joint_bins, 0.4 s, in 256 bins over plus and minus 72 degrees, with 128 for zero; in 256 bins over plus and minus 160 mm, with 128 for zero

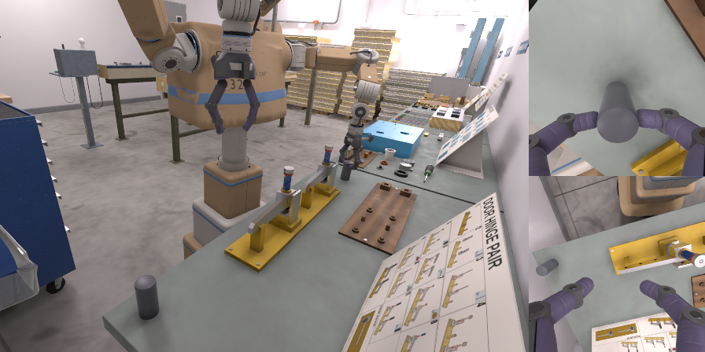R joints 142 36 -124 111 -75 37 74, 357 -290 1147, 0 0 -100, 12 99 0, 50, tips 0 -33 146, 0 33 147. L joints 96 52 -122 113 -63 -8 -60, 322 347 881, 0 0 -100, 88 -48 0, 32, tips 0 26 129, 0 -23 130. Torso joints 564. Base. Camera 829 -672 1311, -63 65 -42, 69 72 8

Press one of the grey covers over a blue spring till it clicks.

128 128 128 128 128 128 128 101 128 128 128 128 128 128 139 130 133 137 118 136 133 35 128 128 128 128 128 128 128 128 128 128
